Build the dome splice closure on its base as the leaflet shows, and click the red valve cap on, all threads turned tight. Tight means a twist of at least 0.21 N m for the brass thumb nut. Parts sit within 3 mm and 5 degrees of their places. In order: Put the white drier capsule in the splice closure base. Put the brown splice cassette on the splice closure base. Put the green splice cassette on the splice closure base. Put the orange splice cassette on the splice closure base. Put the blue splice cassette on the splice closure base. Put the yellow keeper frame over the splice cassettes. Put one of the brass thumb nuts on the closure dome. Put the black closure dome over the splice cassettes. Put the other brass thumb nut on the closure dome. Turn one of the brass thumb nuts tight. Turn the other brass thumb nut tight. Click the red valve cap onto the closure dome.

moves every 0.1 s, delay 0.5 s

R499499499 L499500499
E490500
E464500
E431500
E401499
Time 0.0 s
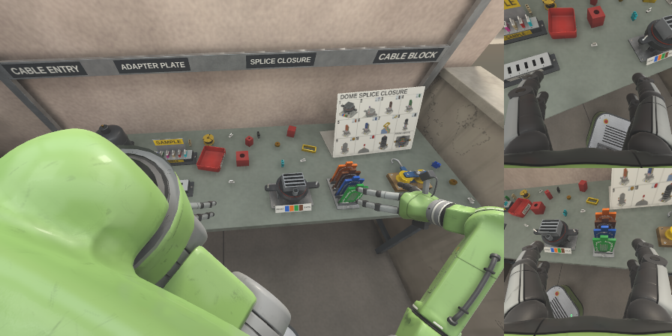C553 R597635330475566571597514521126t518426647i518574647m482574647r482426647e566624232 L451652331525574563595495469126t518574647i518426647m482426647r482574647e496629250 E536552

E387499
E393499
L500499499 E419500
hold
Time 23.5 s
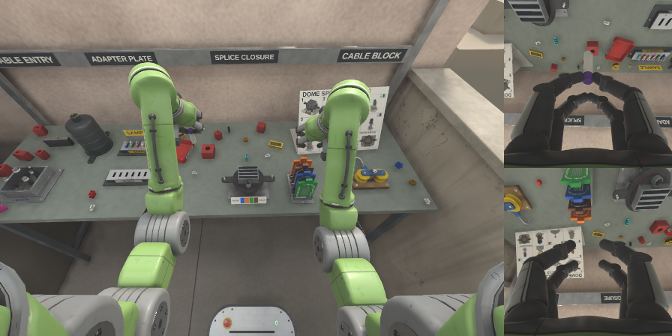C553 R548618369500587550400500500034t518475646i518525647m482525647r482476647e549619284 L452610377500584555400500500008t518511645i518487646m482495645r482505645e452616292 E500552

L541536491500500500500
L541536491
L541536491499499500500
L540536491
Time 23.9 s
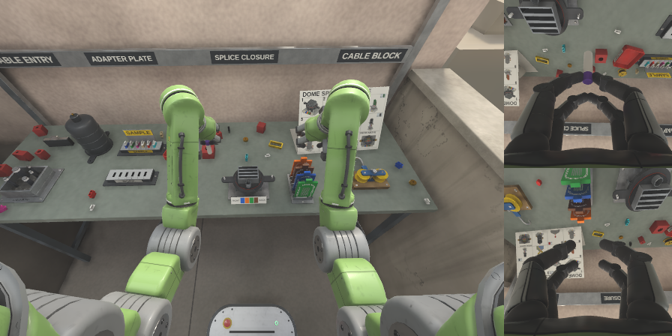C553 R548618369500587550400500500034t518475646i518525647m482525647r482476647e549619284 L466623374500584554400500499008t518511645i518487646m482495645r482505645e457622286 E500552

L533533492
L524530493
L512523496
L503514498
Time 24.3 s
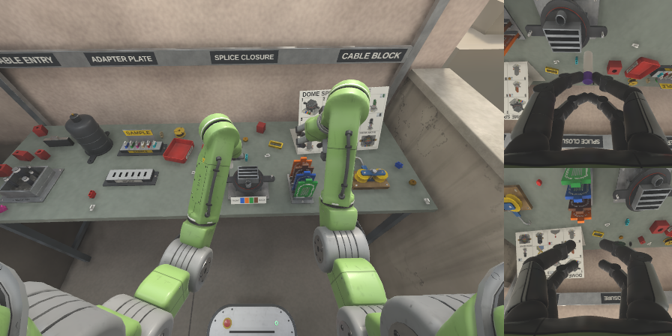C553 R548618369500587550400500500034t518475646i518525647m482525647r482476647e549619285 L484638371499585553400500498008t518511645i518487646m482495645r482505645e463630279 E500552

L499506499
hold
hold
hold
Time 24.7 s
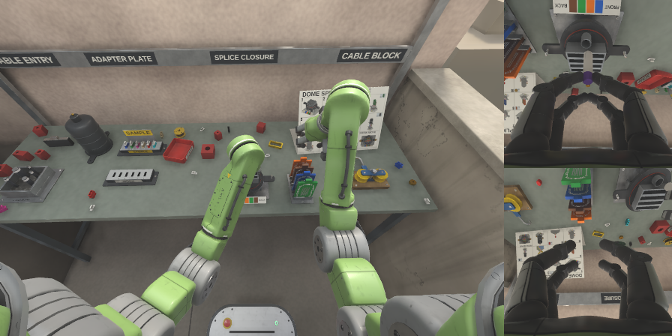C553 R548618369500587550400500500034t518475646i518525647m482525647r482476647e549619285 L496652368498585553400500497008t518511645i518487646m482495645r482505645e467634274 E500552

hold
hold
L499499499
L498499499
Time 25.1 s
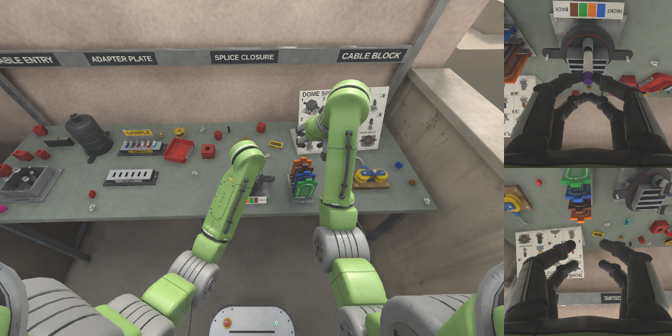C553 R548618369500587550400500500034t518475646i518525647m482525647r482476647e549619285 L497655368499585553400500497008t518511645i518487646m482495645r482505645e467635272 E500552

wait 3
L500500500
L501501501
L501502502
L500504500
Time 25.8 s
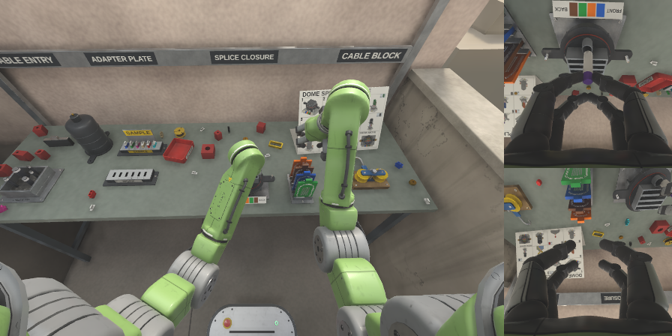C553 R548618369500587550400500500034t518475646i518525647m482525647r482476647e549619285 L496655368499585553400500497008t518511645i518487646m482495645r482505645e467635272 E500552

L499505499
L499505499
L499505499
L500505499
L500505499
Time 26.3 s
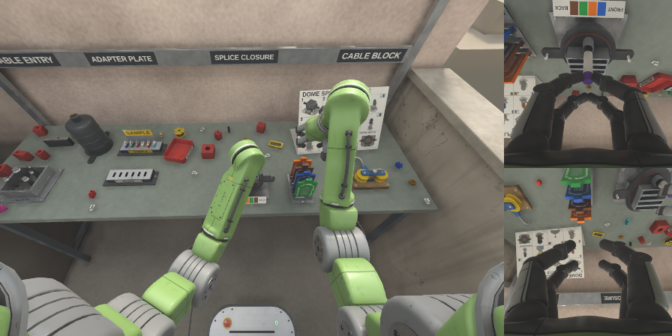C553 R548618369500587550400500500034t518475646i518525647m482525647r482476647e549619285 L497656369499585553400500497008t518511645i518487646m482495645r482505645e467635273 E500552

L500505499
L499506499
L499505499
L499505498
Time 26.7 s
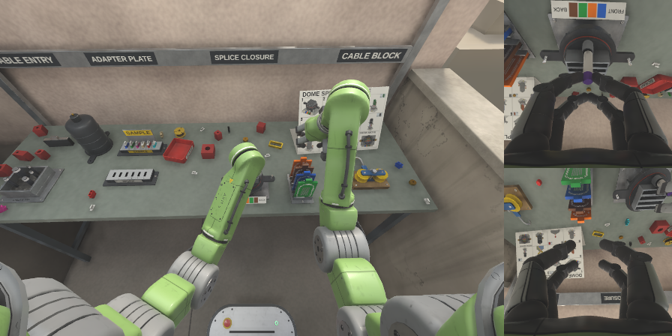C553 R548618369500587550400500500034t518475646i518525647m482525647r482476647e549619285 L497658369499585553400500497008t518511645i518487646m482495645r482505645e466635272 E500552

L499505498
L500505499
L500505499
L500503499
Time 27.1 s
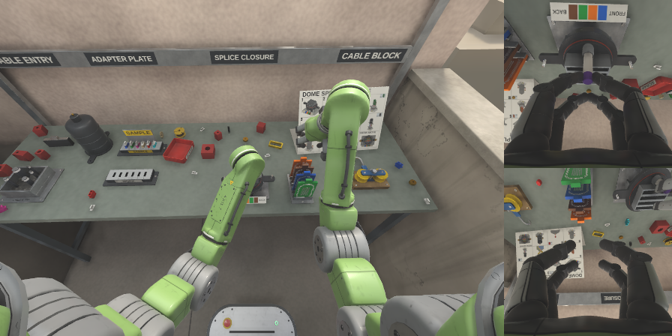C553 R548618369500587550400500500034t518475646i518525647m482525647r482476647e549619285 L497661369499585553400500498008t518511645i518487646m482495645r482505645e466636271 E500552

hold
L499500499
hold
hold
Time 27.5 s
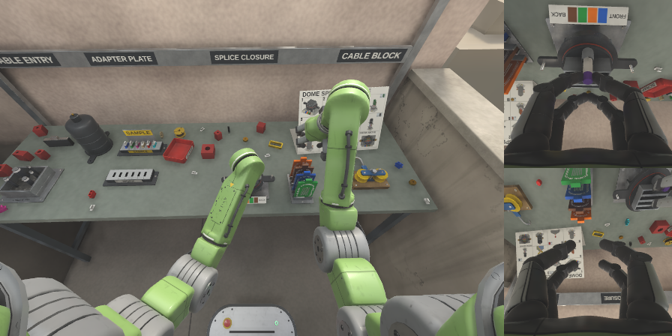C553 R548618369500587550400500500034t518475646i518525647m482525647r482476647e549619285 L497663369499585553400500497008t518511645i518487646m482495645r482505645e466636271 E500552

R502511503t500498500i500502500m500502500r500497500 Lt500488494i500519492m500517491r500483491
R504524507 L500500499t500501500i500501500m500501500r500499500
R507537511500499500500r500498500 Li500499500m500499500r500501500
R509546514 L499499499t500501500i500499500m500499500r500501500
R510551516501499500500 L499499499t500501499i500498499m500499499r500501499
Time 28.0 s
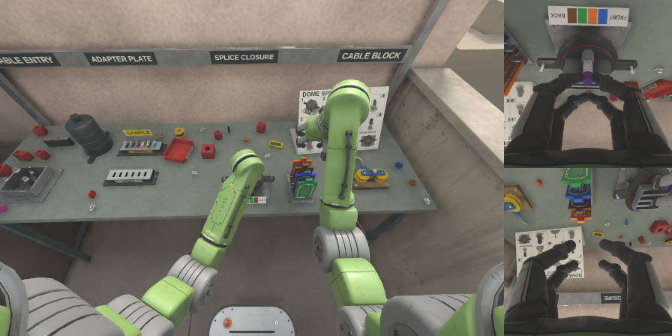C553 R548618369500587550400500500034t518475646i518525647m482525647r482476647e549619285 L497664369499585553400500497008t518511645i518487646m482495645r482505645e466637270 E500552

R509550516501499500500 Lt500502500i500498500m500498500r500502500
R508542512 L500498499t500510500i500491500m500487500r500513500
R506530508 L500497499t500509501m500487501r500513501
R503516504 L500495499t500505501i500495501m500488501r500512501
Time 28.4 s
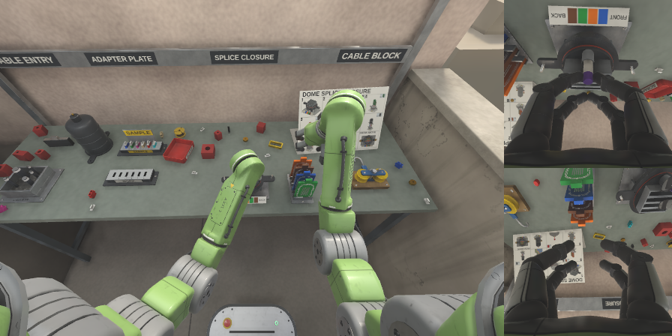C553 R549627372500587550400500499038t518473646i518527647m482527647r482473647e550625284 L497664369499585553400500497012t518513646i518486646m482493646r482506646e466637271 E500552

L499494499
L499489499i500501500
L498483499
L490473499
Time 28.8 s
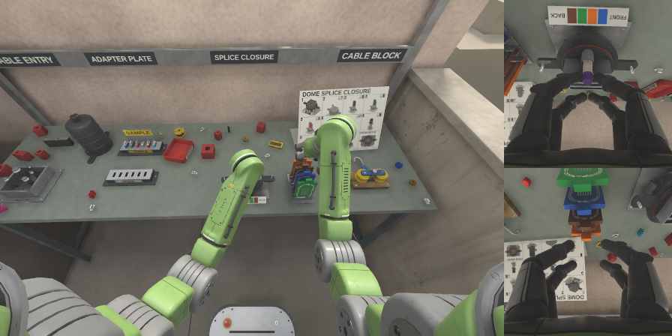C553 R553647378499587549400500498038t518473647i518527647m482527647r482473647e552632281 L496664369499585553400500497018t518517646i518482646m482490646r482510646e465637270 E500552

L480466498499500500500
L469463498e494494510
L463464498e491494510
R499499499 L460465497499501501500e490493511
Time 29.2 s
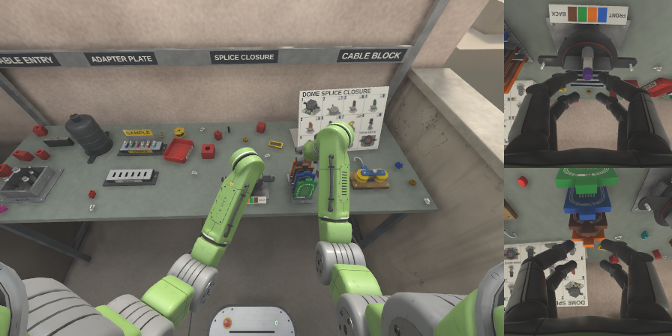C553 R554652380499587550400500498038t518473647i518527647m482527647r482473647e552633280 L496662369499585553400500498029t518522647i518477647m482479646r482521646e466636271 E500552

L459464497
L459465497499501500500t500501500
L460465498
L460465498499500500500
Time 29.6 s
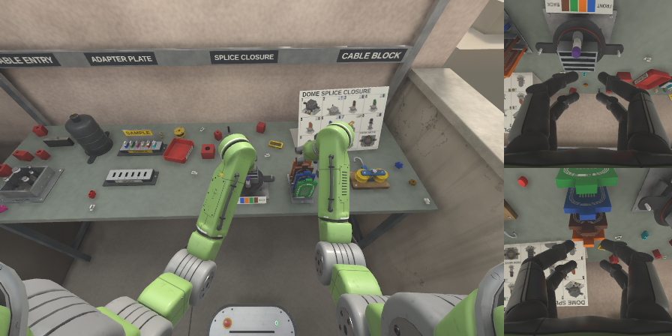C553 R554652380499587550400500498038t518473647i518527647m482527647r482473647e552633280 L489648369499585552400500498028t518522647i518478646m482478646r482522646e464633274 E500552

L462465498
L468471498499500500500
L476478498
L486488498499500501500
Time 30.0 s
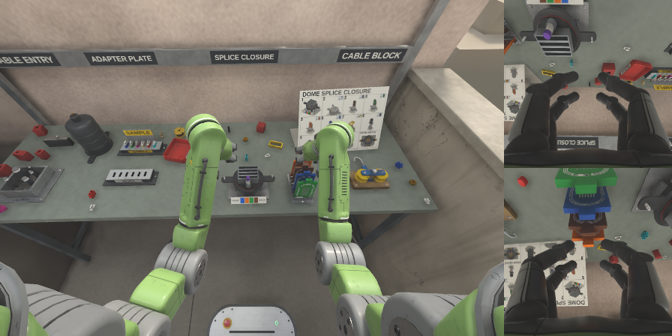C553 R554652380499587550400500498038t518473647i518527647m482527647r482473647e552633280 L472634368500586552400500499028t518522647i518478646m482478646r482522646e460630278 E500552

hold
hold
hold
hold
